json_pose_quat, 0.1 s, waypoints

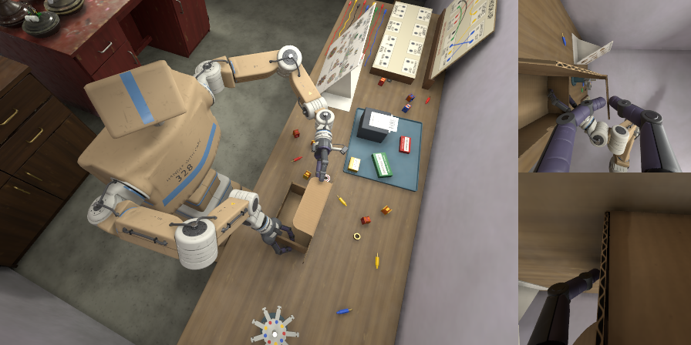R 523 -101 825, 67 -2 -74, 1 100 -1, 11, tips 0 -14 145, 0 14 146. L 535 97 1017, 26 -96 -1, 6 0 100, 4, tips 0 15 146, 0 -6 145. Base. Camera 514 -291 1785, -20 39 -90, 91 42 -3
{"right": {"position": [0.523, -0.101, 0.825], "rotation": [0.359, 0.002, 0.933, -0.008], "gripper": 0.011, "thumb": [0.000, -0.014, 0.145], "index": [0.000, 0.014, 0.146]}, "left": {"position": [0.535, 0.097, 1.017], "rotation": [0.699, 0.702, 0.114, 0.075], "gripper": 0.004, "thumb": [0.000, 0.015, 0.146], "index": [0.000, -0.006, 0.145]}, "base": [0.000, 0.000, 0.000]}

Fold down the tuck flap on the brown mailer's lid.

{"right": {"position": [0.522, -0.102, 0.865], "rotation": [0.256, -0.001, 0.967, 0.011], "gripper": 0.035, "thumb": [0.000, -0.025, 0.146], "index": [0.000, 0.027, 0.146]}, "left": {"position": [0.533, 0.123, 1.030], "rotation": [0.679, 0.707, 0.197, -0.015], "gripper": 0.080, "thumb": [0.000, 0.054, 0.145], "index": [0.000, -0.048, 0.146]}, "base": [0.001, 0.001, 0.000]}
